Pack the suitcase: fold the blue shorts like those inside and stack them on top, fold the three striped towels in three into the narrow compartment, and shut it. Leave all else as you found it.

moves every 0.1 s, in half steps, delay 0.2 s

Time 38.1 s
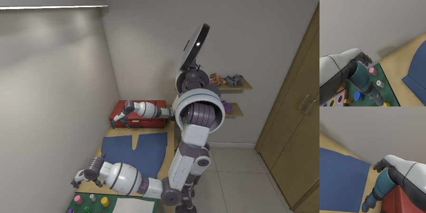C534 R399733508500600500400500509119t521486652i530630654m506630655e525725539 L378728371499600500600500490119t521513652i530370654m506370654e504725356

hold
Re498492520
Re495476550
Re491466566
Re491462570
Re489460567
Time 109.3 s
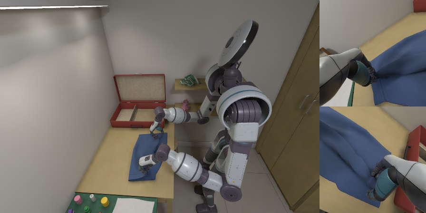C534 R488756498541591496409541509053t521521653i530594655m506594654e593732530 L463749407490599500599510497000t521455654i529435655m505440655e595733362

R530498496 L509508498501500525500
R530500496 L509508498500500527500
R530500496 L508508500500500527500
R531500497 L508508500500500527500
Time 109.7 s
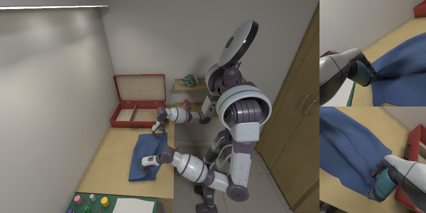C534 R494755497540591496409541509053t521521653i530594655m506594654e599732530 L464750407473596501596527497000t521455654i529435655m505440655e608733362

R531500499 L508510500502498529500
R531500499 L508510500502498529500
R531502499m500501500 L508510500500500529500e551494518
R531500501 L506510499500500529500e544492512
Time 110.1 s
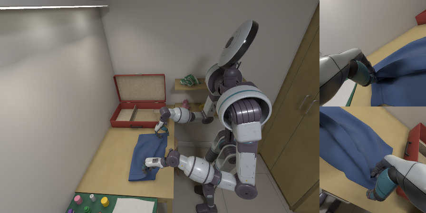C534 R500755496540591496409541509053t521521653i530594655m506594654e605732531 L465752407454589501589546498000t521454654i529435655m505440655e621732367

R531502501 L507514497500500527500
R529500500 L504512499500500527500
R529502500 L506514501501500525500
R524500501 L506512501501500523500
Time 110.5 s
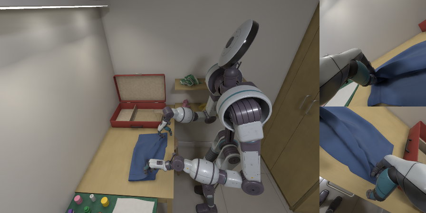C534 R507755496540591496409541509053t521521653i530594655m506595654e612732532 L465753407437578502578563498000t521454654i529435656m505440655e631731374

R516502500 L502510498500498516500
R513502499 L500508498500498510500
hold
L500502500500500502500
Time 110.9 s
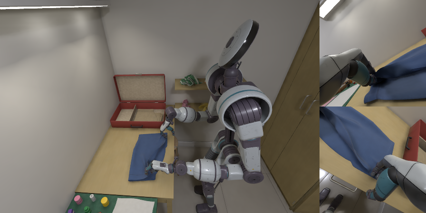C534 R512756497541591496409541509053t521521653i530594655m506595654e616732533 L466755407427568502568573499000t520454654i529435656m505440655e636731389

hold
hold
hold
L502504498501500486500t504469488i500522491m502508495
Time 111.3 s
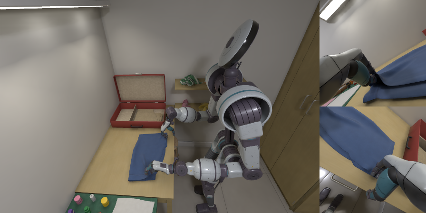C534 R512755496541591496409541509053t521521653i530594655m506595654e616732533 L466755407426567502567574498000t520454654i529435656m505440655e636731390

L503508497500500473500t503480492i501509496m501499497
L503506495499500469500t501503498i501491500m500484501
L503502497499500467500t500518499i501477499m500474500
L502498500499500467500t500523500i500478500m500477501e443494399
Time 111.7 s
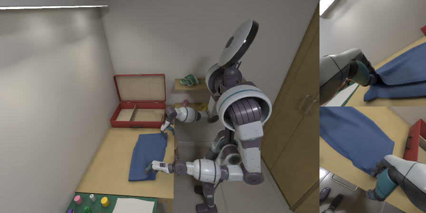C534 R512755497541591496409541509053t521521653i530594655m506595654e616732533 L467756406435576501576565498000t521453654i530434656m506437654e632731374

L504498501500502465500i500483499
L502498498500502465500t500508500i500493499m500493500
L500496498499500467500t500501500
L502498500499500467500i500499500
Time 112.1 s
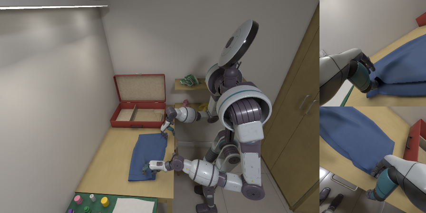C534 R513756497541591496409541509053t521521653i530594655m506595654e616732533 L468757406455589501589545498041t521474653i530412655m506413655e619730356

L502496500499500467500
L500496500499500467500
L500496500501502467500
L498494498499502467500
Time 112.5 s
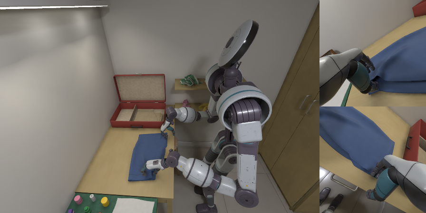C534 R512755497541591496409541509053t521521653i530594655m506595654e616732533 L470757406478598500598522498044t521474653i530410654m505410655e606730352

L498494498499500467500
L498494500499500467500
R502500502 L500496500499500469500
R507500504 L511500496500500480500
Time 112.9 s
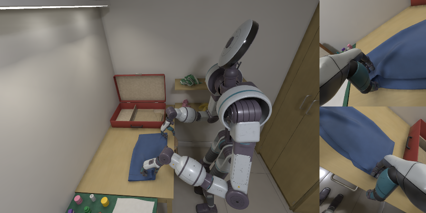C534 R512755496541591496409541509053t521521653i530594655m506595654e616732533 L471757405502600500600498497043t521474653i530410654m505410655e592730351

R515500505 L526504494
R523500507 L539506492
R525498508 L543502491
R523496505 L545504492
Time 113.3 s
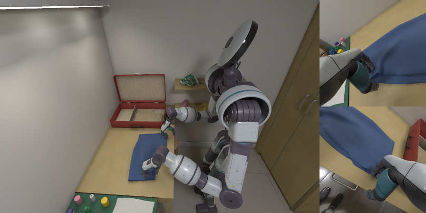C534 R514756497541591496409541509053t521521653i530594655m506595654e619731534 L475757404514599500599486497044t521474653i530410654m505410655e593729351

R518490504 L543502491
R512480501 L543502491
R504468499 L545498492
R496460499 L541490493
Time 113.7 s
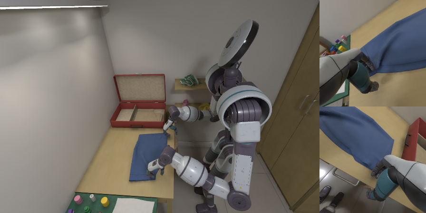C534 R519754499541591496409541509053t521521653i530594655m506595654e622731535 L485757402514599500599486497044t521474653i530410655m506410655e602728348

R490458500 L534480495
R483460502 L523464497
R479466503 L515450499
R477474503 L506444499
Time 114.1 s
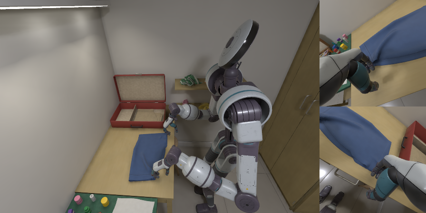C534 R518745498540591496409540509053t521521653i530594655m506595654e616731535 L493754401513599500599487497044t521474653i530410655m505410655e608727345

R481482502 L500446500
R485490501 L496458499
R489494502 L496472501
L498486502
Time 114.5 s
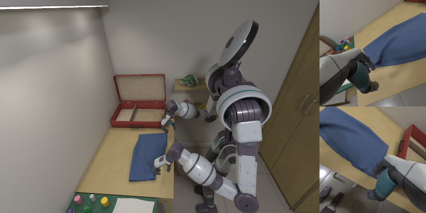C534 R514740499541591496409541509053t521521653i530594655m506595654e609731535 L494742401513599500599487497044t521474653i530410655m506410655e604727345

R498498500
hold
hold
R493498486500492502500t500502500i500497500m500498500 L492500498500506500500i500501500m500501500
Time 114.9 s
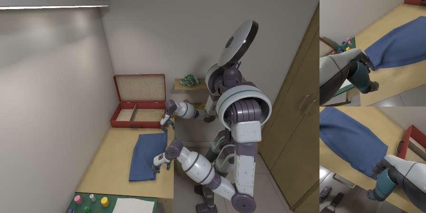C534 R513740499541591496409541509053t521521653i530594655m506595654e608731535 L494740401514599500599486497044t521474653i530410655m506410655e602727345

R486498470499484504500t500505500i500495500m500495500 L482500496500512502500
R478498452499478506500 L471500493502520502500
R472498441496472507500t500502500m500499500 L464502494503526503500
R468498431496468507500t501508499i500494499m500498500 L459500493503528505500
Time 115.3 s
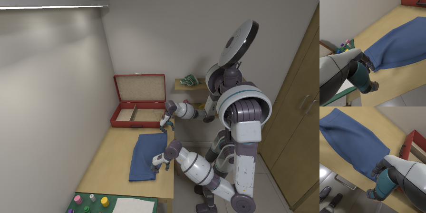C534 R510739493539592500408539499045t521525653i530590655m506591654e605731534 L490740400513599499598487489043t521474653i530411654m506411655e599726342

R467498427496466507500t500501500i500500499m500499500 L457498492503530505500
R468498425494464509500t500502500i500498500m500498500 L456498494503532503500
R468498425494464509500t499498500i500503500m500500501 L456498494503532505500
R467498427494466509500t500498500m500500501 L458500495505532505500
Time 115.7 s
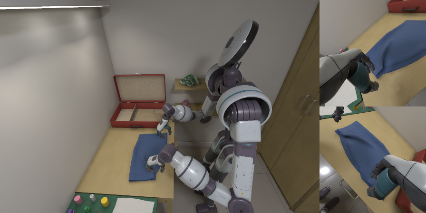C534 R502739478532594507409533474040t522528653i530588654m506589654e595731531 L481740399510599497594490466043t521474653i530411654m506411655e590722334

R467498427494466509500m500501500 L460500497505532503500
R470500426494464509500m500500499 L460500497503532505500
R470500426494464509500 L457500499503530505500
R471500428494466509500 L459500499505530503500
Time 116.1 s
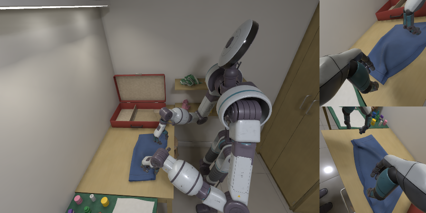C534 R496738464525596511416527453043t521527653i530589654m506590655e587731529 L473740398507600497585493447043t521474653i530411654m506411655e584718329

R471498428494464509500 L459498499505532503500
R469500427494464509500 L461500500505532505500
R469500427494464509500e446484492 L461500500503532505500
R468502421493464505500e433476499 L461500500503532505500
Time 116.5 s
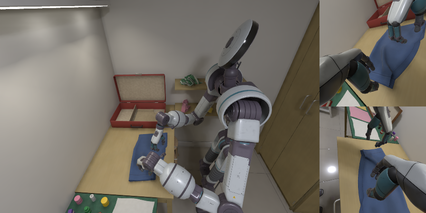C534 R488738446514598514433520429043t522526653i530589654m506589654e574729523 L463740398503600498568497426043t521474653i530411654m506411655e572713325

R465502416491464502500e418466500 L461500501503532505500
R462506412491464502500e413460497 L460504503505530503500
R463506410491464502500e407452496 L460504503508530502500
R464508412492464500500e419458476 L458508505508530502500
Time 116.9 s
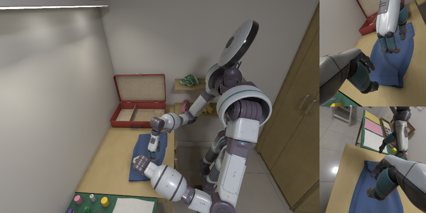C534 R481739428507599514454515412043t522526653i530589654m506589654e556722522 L454740399500600500548500412043t521474653i530411654m506411655e562709325

R465512416492466500500e438472455 L454512506508530502500
R470516424491466502500e454480449 L456518506508530502500
R476518435491464502500e461482452 L459522507508530502500
R480518452491462502500e469482464 L466526507509530504500
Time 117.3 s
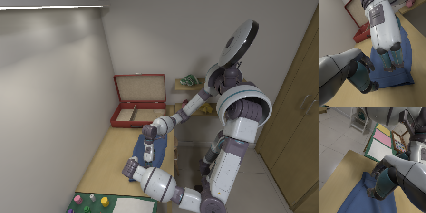C534 R473742410503599511479512403043t522526653i530589654m506589654e541714514 L445743400500600506526506404043t521474653i530411654m506411655e550707330

R489526469494466501500 L476534505508530502500
R495540485496480501500 L487540503504522501500
R499552496498492502500 L494540501502512500500
R502552500 L500538500
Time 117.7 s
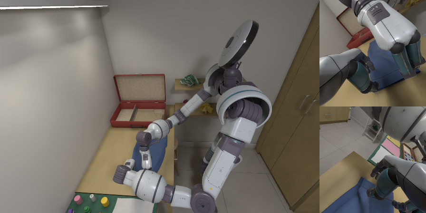C534 R470748402500600508502508400043t522526653i530589654m506589654e536711508 L439750401500599512505512401043t521474653i530411654m506411655e542706336

R500538500 L500530500
R500528500 L500526498500500502500
R502526500 L500524498
R500520500 L500520500
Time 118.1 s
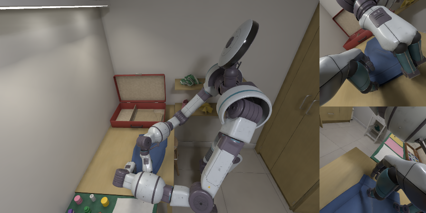C534 R470757402500600507503507400043t522526653i530589654m506589654e538713508 L439757401500599512503512401043t521474653i530411654m506411655e542707338

R498516500t500502500 L500516500
R500514502t500506500i500497500m500499500 L500514500
R502512502m500498500 L502512500
hold
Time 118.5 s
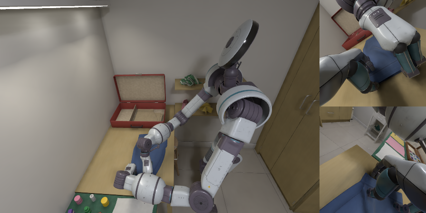C534 R470761402500600507503507400041t522528653i530589654m506589654e539714507 L439761401500599512503512401043t521474653i530411654m506411655e542708339

R500508500i500498500m500498500
Rt500501500 Lt501500500
R500508502t500500499 L500508502
R499508504500500500500t500499500 L500508502500500500500
R499508506492500498500 L499508504492500498500
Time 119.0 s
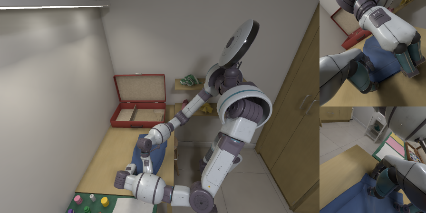C534 R470761401500600506503506400035t521531653i530586654m506587654e540714507 L439761401499599511503511401042t521473653i530411654m506411655e542708339

R499508506484500498500 L499508504486500499500m501499500
Ri500501500 L499506504490500500500t502500501
R499508504
L498506498t500500501m500499500
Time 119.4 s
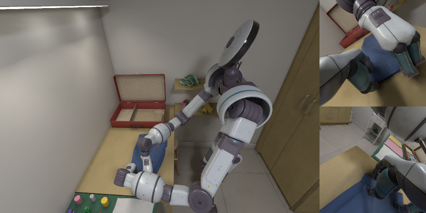C534 R470761402500600500503500400036t521530653i530586654m506587654e542715509 L439761401500600505503505400042t521473653i530411654m506411654e541707339

R498510500498500500500 Lt499500500
L500506500498500500500
hold
Rt501501500i500499500 Lt500497500i500501501
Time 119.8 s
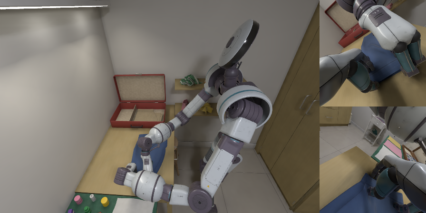C534 R470761402500600499503499400036t521530653i530587654m506587654e542716509 L439761401500600504503504400042t522473654i530411654m506411654e541707339

Rt501509498i500494499m500497499 Lt500494500i500504501m500503501
Rt502518496i500488498m500494499 Li500505500
Rt503525493i500484496m500492498 Lt500494500i500507500m500504501
Rt503522494m500493498 Lt500495499i500508499m500505500
